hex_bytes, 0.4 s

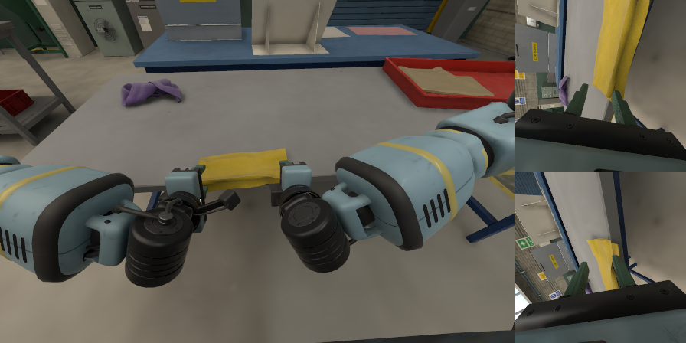R 63 330 285, -6 46 89, 3 89 -46, 44. L -129 330 271, -3 46 89, 2 89 -46, 44. Base. Head -3 48. Camera 374, 0 74 67, 100 0 0

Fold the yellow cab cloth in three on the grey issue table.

80397F88E8008008009A57FD9A789E80080080099F800800800800800
